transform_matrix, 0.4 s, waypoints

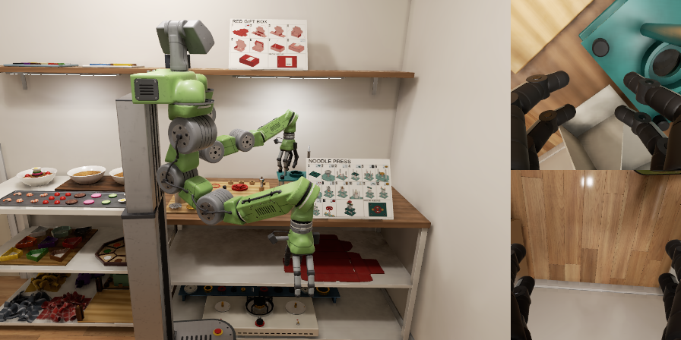R 378 -423 926, 0 0 -100, 0 100 0, 126, tips 18 -74 147, 18 74 147, -18 74 147, -18 -74 147. L 525 468 981, 1 1 -100, 73 68 1, 50, tips 19 33 146, 18 -33 146, -18 -28 146, -18 28 146. Base. Camera 150 -1282 1522, 11 95 -30, 99 -11 1
right matrix: -1.000 0.000 -0.002 0.378 0.000 1.000 0.001 -0.423 0.002 0.001 -1.000 0.926; gripper: 0.126; thumb: 0.018 -0.074 0.147; index: 0.018 0.074 0.147; middle: -0.018 0.074 0.147; ring: -0.018 -0.074 0.147
left matrix: -0.684 0.730 0.006 0.525 0.730 0.684 0.007 0.468 0.001 0.009 -1.000 0.981; gripper: 0.050; thumb: 0.019 0.033 0.146; index: 0.018 -0.033 0.146; middle: -0.018 -0.028 0.146; ring: -0.018 0.028 0.146
base: 0.000 0.000 0.000

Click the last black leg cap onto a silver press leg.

right matrix: -1.000 0.000 -0.001 0.379 0.000 1.000 0.002 -0.423 0.001 0.002 -1.000 0.926
left matrix: -0.938 0.347 0.000 0.515 0.347 0.938 0.006 0.470 0.002 0.005 -1.000 1.045; gripper: 0.054; thumb: 0.019 0.034 0.147; index: 0.018 -0.036 0.146; middle: -0.018 -0.034 0.146; ring: -0.018 0.035 0.146
